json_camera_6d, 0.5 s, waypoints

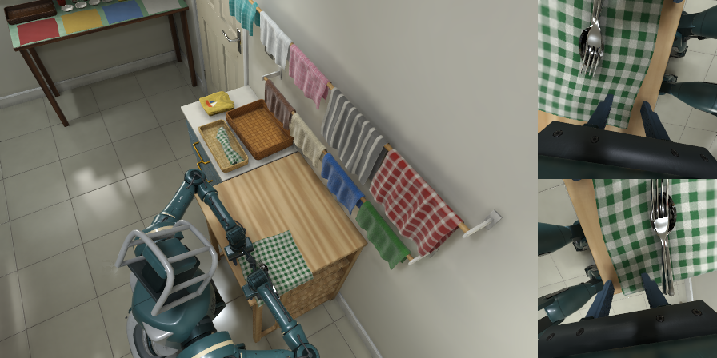R -47 466 1499, -3 51 86, 90 -36 25, 48. L -116 347 1581, 5 63 78, -90 36 -23, 48. Base. Camera 1510, 3 -59 -81
{"right": {"position": [-0.047, 0.466, 1.499], "rotation": [-0.432, -0.784, 0.446, 0.901, -0.358, 0.245], "gripper": 0.048}, "left": {"position": [-0.116, 0.347, 1.581], "rotation": [0.426, 0.689, -0.587, -0.903, 0.362, -0.231], "gripper": 0.048}, "base": [0.000, 0.000, 0.000]}

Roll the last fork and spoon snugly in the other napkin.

{"right": {"position": [-0.046, 0.472, 1.507], "rotation": [-0.432, -0.784, 0.446, 0.901, -0.358, 0.244], "gripper": 0.049}, "left": {"position": [-0.116, 0.352, 1.589], "rotation": [0.425, 0.689, -0.587, -0.904, 0.362, -0.230], "gripper": 0.048}, "base": [0.000, 0.000, 0.000]}
